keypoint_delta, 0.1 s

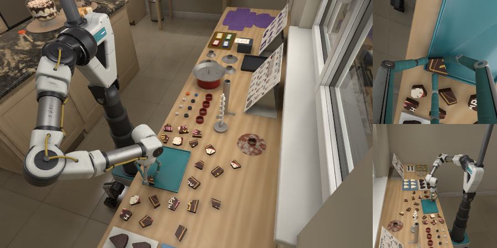R -234 977 584, -11 99 -6, 87 7 -49, 38, tips 0 -23 199, 24 14 199, -22 13 199. Base. Camera 1002, -4 72 69, 100 5 0

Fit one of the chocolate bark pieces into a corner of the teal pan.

R500496500495500502503501497t500497500i501501500m498502500 B500500500
